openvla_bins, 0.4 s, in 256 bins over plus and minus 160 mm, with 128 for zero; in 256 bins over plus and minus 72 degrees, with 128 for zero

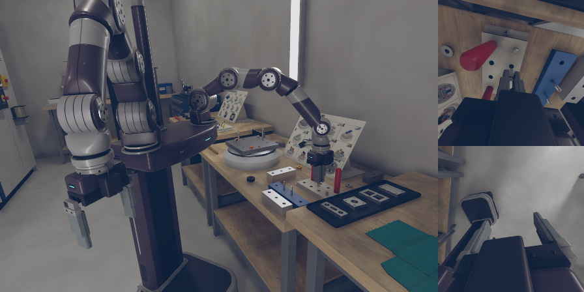R -219 157 487, 6 95 30, -50 29 -81, 94. L 415 137 1012, 7 95 30, -92 18 -34, 11. Base. Camera 537, -6 -95 -30

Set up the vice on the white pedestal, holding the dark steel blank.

128 128 128 128 128 128 255 112 71 152 128 128 128 0 128 128 128
